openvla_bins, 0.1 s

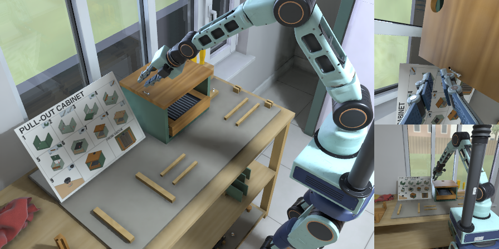R -153 -163 1399, -59 31 74, 76 51 40, 19. Base. Camera 1119, 0 -73 -68

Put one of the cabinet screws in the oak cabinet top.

129 129 128 108 131 161 34 128 128 128
